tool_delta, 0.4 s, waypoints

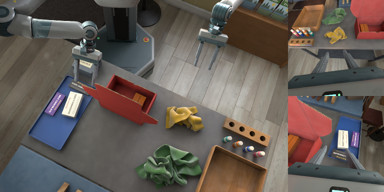R -245 1103 494, -17 80 -58, -96 0 29, 78. L 338 1038 560, -17 77 -62, -96 0 27, 60. Base. Camera 1224, 4 93 35, 100 -5 0

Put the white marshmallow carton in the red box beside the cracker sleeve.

R538546569502499496500 L500500500500500500500 B500500500
